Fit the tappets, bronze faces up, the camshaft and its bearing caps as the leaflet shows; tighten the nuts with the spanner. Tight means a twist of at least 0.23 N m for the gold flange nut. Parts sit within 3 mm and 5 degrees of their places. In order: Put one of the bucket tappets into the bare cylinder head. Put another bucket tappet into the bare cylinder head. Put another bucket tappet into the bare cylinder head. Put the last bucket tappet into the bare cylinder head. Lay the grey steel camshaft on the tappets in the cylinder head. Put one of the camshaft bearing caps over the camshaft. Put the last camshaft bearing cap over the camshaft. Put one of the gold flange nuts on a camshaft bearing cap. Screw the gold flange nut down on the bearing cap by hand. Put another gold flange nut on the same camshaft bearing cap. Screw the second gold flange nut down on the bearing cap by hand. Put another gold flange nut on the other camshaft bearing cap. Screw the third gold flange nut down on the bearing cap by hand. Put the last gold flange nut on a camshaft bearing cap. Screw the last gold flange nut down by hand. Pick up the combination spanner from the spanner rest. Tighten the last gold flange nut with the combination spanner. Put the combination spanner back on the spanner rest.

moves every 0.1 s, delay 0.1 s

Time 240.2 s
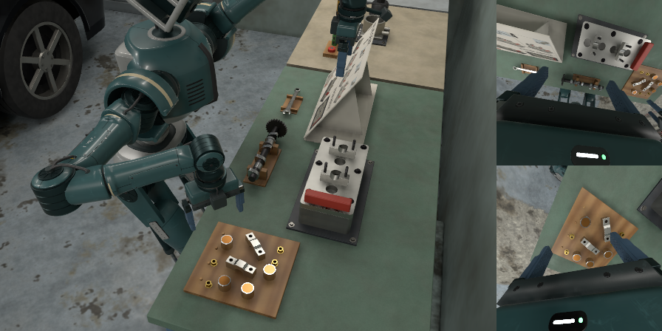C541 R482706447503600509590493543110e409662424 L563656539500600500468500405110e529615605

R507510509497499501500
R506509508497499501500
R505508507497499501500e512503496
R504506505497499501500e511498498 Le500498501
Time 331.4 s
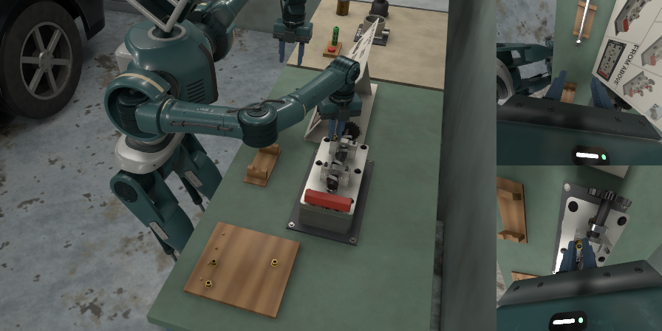C541 R561705525500600500599500484012e506657474 L532683591500600500595500468047e513637664

R499500499500562500500
R499500499499563500500
R499500499499562500500
R499500499500562500500
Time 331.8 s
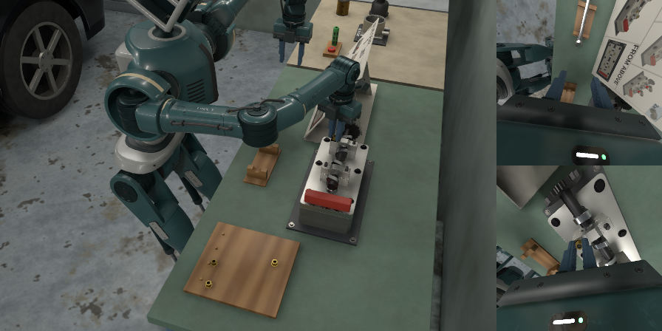C541 R562705524500600500549500413012e506657474 L532683591500600500595500468047e513637664

R499500500500562500500
R499500500500562500500
R499500500500562501500
R499500500500562501500
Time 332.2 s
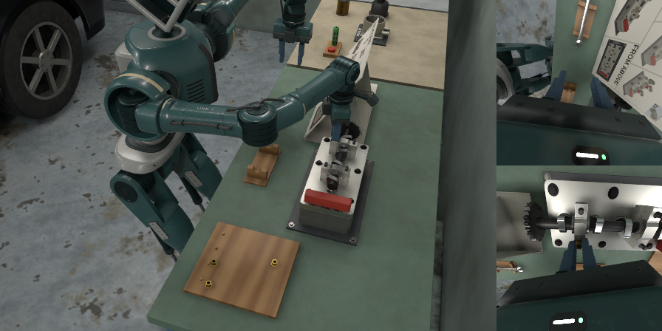C541 R562705524500600500473500404012e506656474 L532683591500600500595500468047e513637664

R499500500500562500500
R499500500500562500500
R499500500500562500500
R499500500500561501500
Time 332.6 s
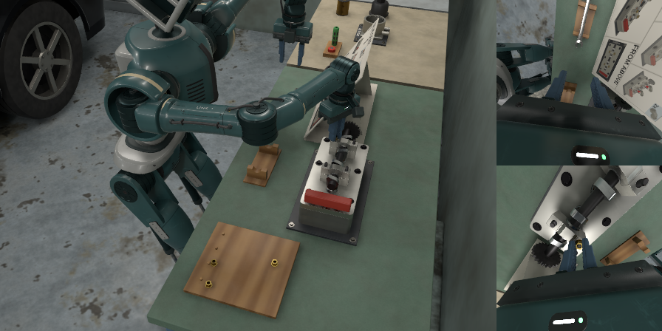C541 R562706524501600500408500460012e505656474 L532683591500600500595500468047e513637664

R499500500500555501500
R499500501500546500510
R499500501500528500507
R500500500
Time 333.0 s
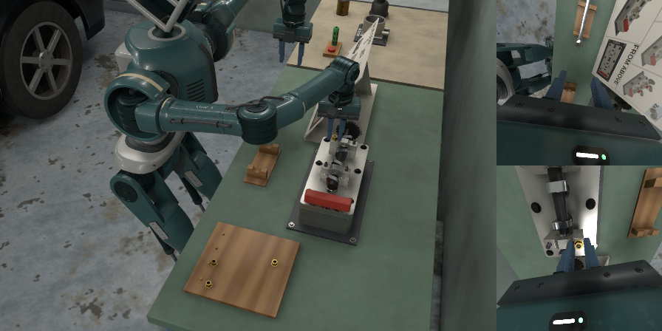C541 R561706525500600500403500523019e505655474 L532683591500600500595500468047e513637664

hold
R500500500500496500500
R500500500500475500500
R500500500500452500500
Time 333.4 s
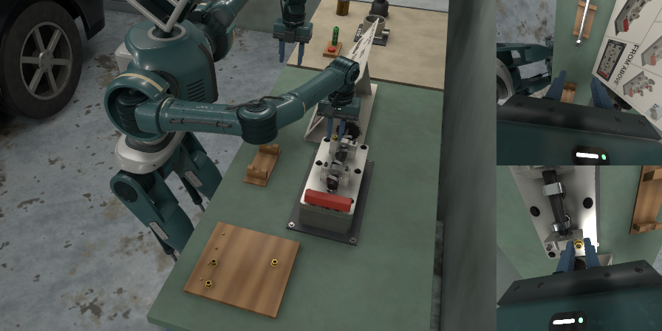C541 R561706524500600500400500502019e505655474 L532683591500600500595500468047e513637664

R500500500500440500500
R500500500500438500500
R500500500500438500500
R500500500500439500500
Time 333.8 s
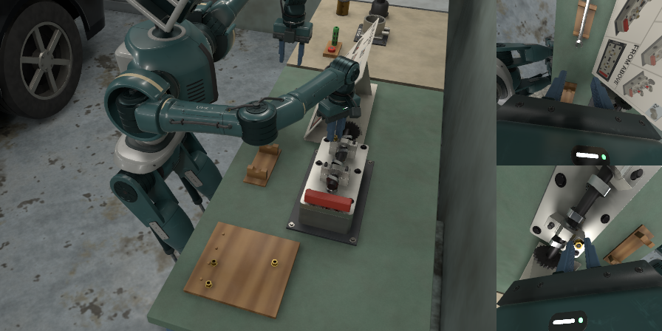C541 R561706524500600500427500431019e506656474 L532683591500600500595500468047e513637664

R500500500500438500500
R500500500500438500500
R500500500500437500500
R500500500500437500500
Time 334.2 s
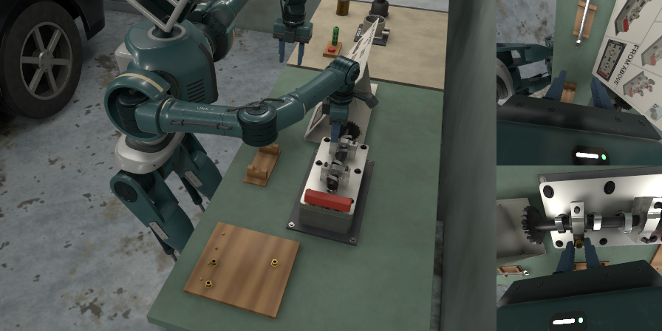C541 R561706524500600500508500400019e506657474 L532683591500600500595500468047e513637664

R500499500500438500500
R500499500500438500500
R501500500500438500500
R500500500500438500500
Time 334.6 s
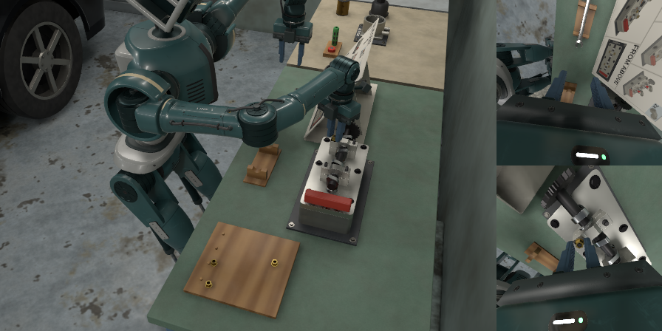C541 R561705524500600499583500444019e506657474 L532683591500600500595500468047e513637664

R500500500500438500500
R500500500500438500500
R500500500500438501500
R500500500500438501500
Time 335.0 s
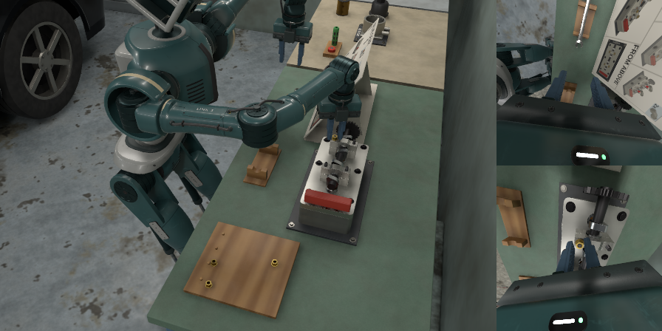C541 R561705524500600499596500529019e506658474 L532683591500600500595500468047e513637664

R500500500500438500500
R500500500500437500500
R500500500500438500500
R500500500500439501500
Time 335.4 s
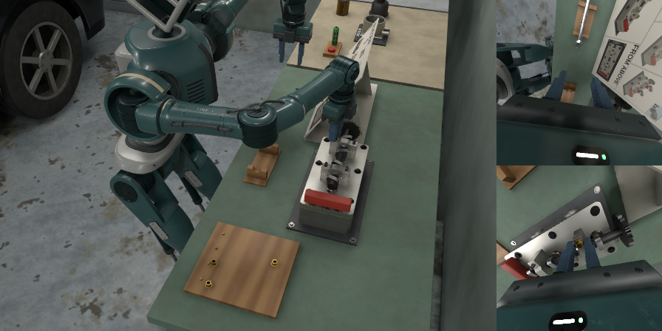C541 R561705524500600499527501596019e506658474 L532683591500600500595500468047e513637664

R500500500500445501500
R500500500500454500481
R500500500500472500500
hold
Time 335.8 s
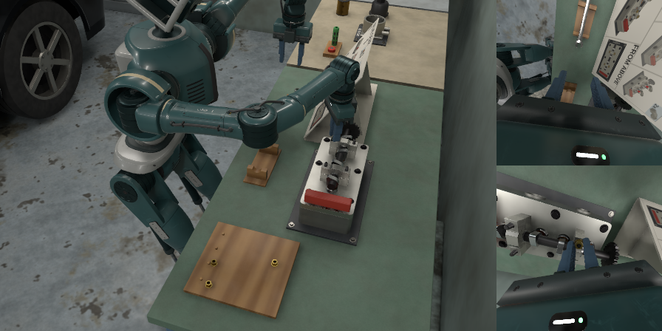C541 R561705524500600499473501596013e506658474 L532683591500600500595500468047e513637664

hold
R500500500500504500500
R500500500500525500500
R500500500500548500500
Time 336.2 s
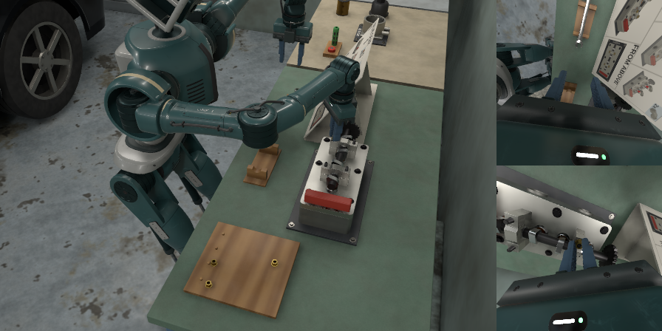C541 R561705524500600499486501599012e506658475 L532683591500600500595500468047e513637664

R500500500500560499500
R500500500500561499500
R500500500500562500500
R500500500500562500500
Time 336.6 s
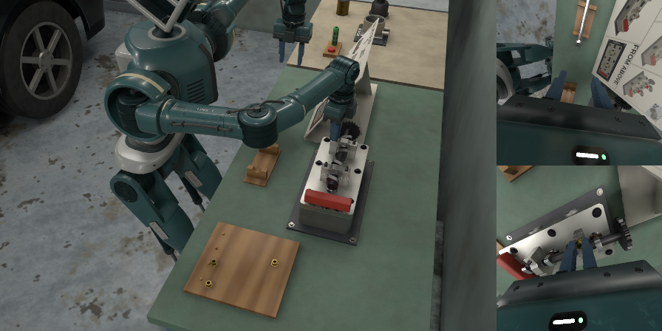C541 R561705524500600499567500574012e506658474 L532683591500600500595500468047e513637664

R500500500500562500500
R500500499500562500500
R500500499500562500500
R500500499500563500500
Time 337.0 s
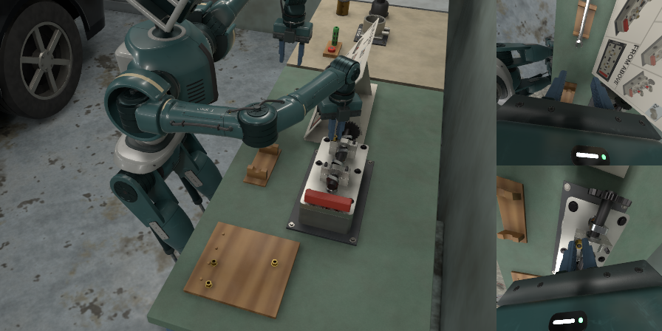C541 R561705525500600500600500495012e506657474 L532683591500600500595500468047e513637664

R499500499500563500500
R499500499500562500500
R499500499499562500500
R499500500499562500500
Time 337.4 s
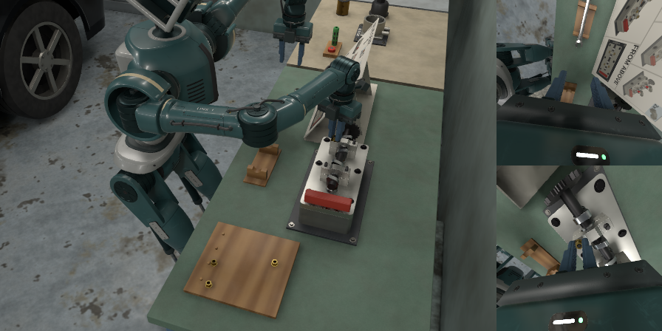C541 R562705524500600500559500419012e506657474 L532683591500600500595500468047e513637664

R499500500500562500500
R499500500500562500500
R499500500500562501500
R499500500500563501500
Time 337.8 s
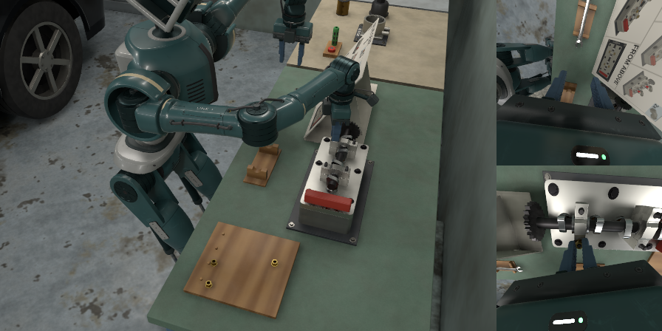C541 R562705524500600500473500404012e506656474 L532683591500600500595500468047e513637664

R499500500500562500500
R499500500500562500500
R499500500500562500500
R499500500500561500500
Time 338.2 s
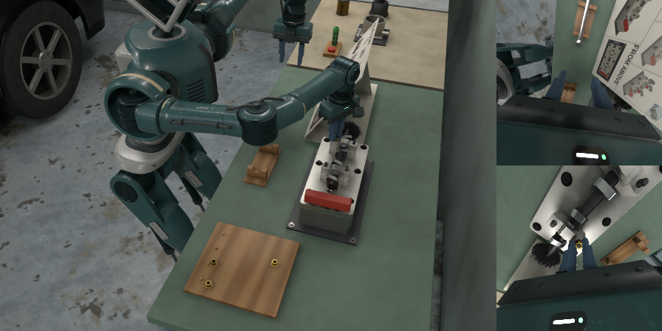C541 R562706524500600500408500460012e505656474 L532683591500600500595500468047e513637664

R499500500500555501500
R499500500500546501510
R499500501500528500507
R500500500500511500500
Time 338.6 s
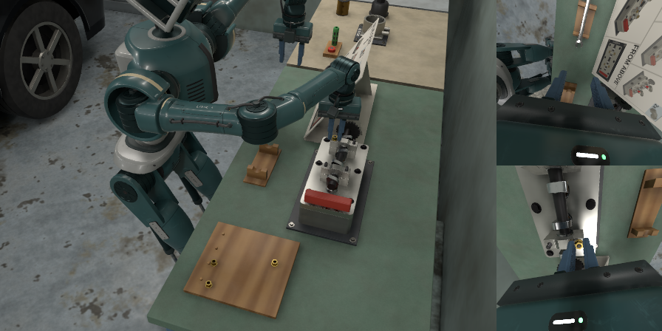C541 R561706524500600500403500523022e505655474 L532683591500600500595500468047e513637664

hold
hold
hold
R500500501500475500500
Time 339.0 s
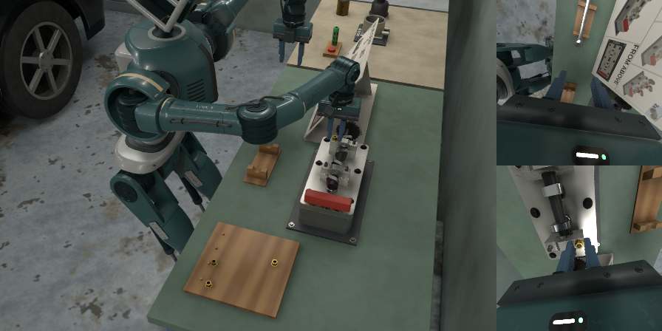C541 R561706524500600500402500522019e505655474 L532683591500600500595500468047e513637664

R500500501500450500500
R500500500500439500500
R500500500500438500500
R500500500500438500500
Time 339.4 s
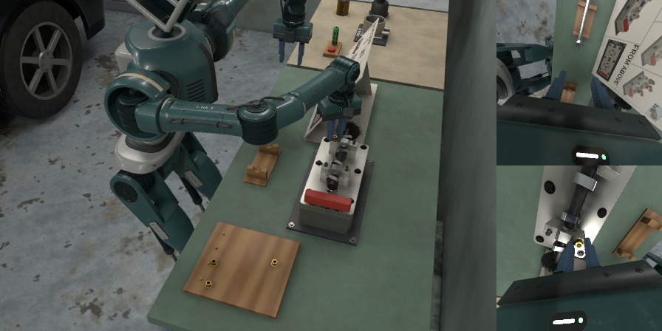C541 R561706524500600499414500449019e506656474 L532683591500600500595500468047e513637664

R500500500500438500500
R500500500500438500500
R500500500500437500500
R500500500500438500500
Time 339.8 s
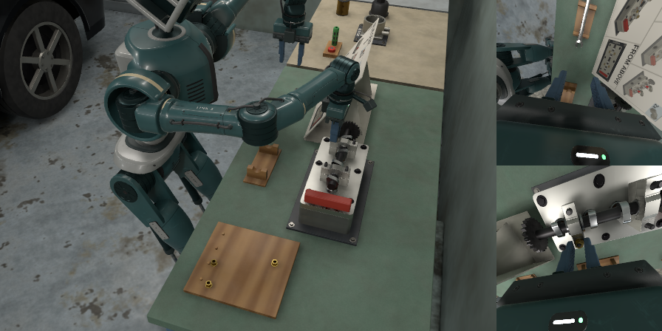C541 R561706524500600499486499401019e506657475 L532683591500600500595500468047e513637664

R500500500500438500500
R500499500500438500500
R500499500500438500500
R500500500500438500500
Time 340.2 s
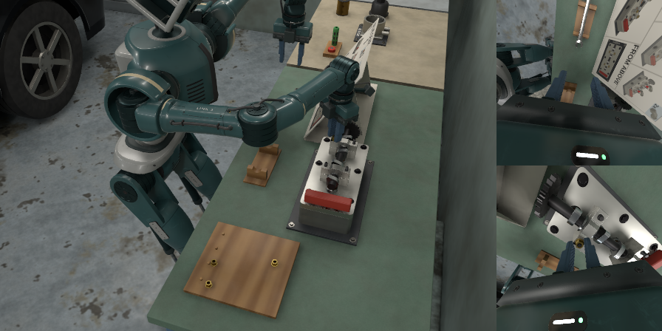C541 R561705524500600499568499427019e506657474 L532683591500600500595500468047e513637664

R500500500500438501500
R500500500500438501500
R500500500501438500500
R500500499501438500500
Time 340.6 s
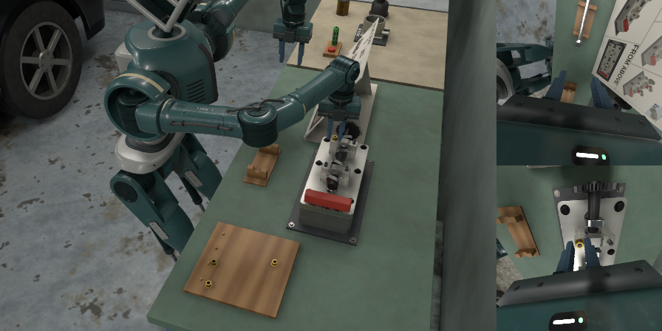C541 R561705524500600500598500518019e506658474 L532683591500600500595500468047e513637664

R500500499500438500500
R500500500499438500500
R500500501500437500500
R500500500500438500500
